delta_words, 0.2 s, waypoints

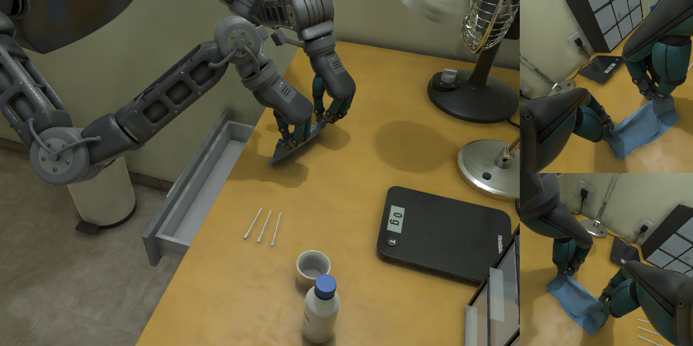R 59 583 681, -1 99 11, 88 6 -46, 0, tips 15 39 125, 21 52 126, 4 50 125, -13 47 121. L 132 602 758, -12 99 -1, -70 -8 71, 0, tips 16 -40 125, 22 -52 126, 4 -49 125, -12 -47 122. Base. Camera 1561, 0 71 70, 100 0 0

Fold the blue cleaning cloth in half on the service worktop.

R right 12 up 10 near 7 ccw 4 tipright 1t501513496i499493497m500498499r500500500 L right 2 up 18 away 1 tipnear 1 ccw 5 tipright 1t501485495i498509497m500503499r500499500
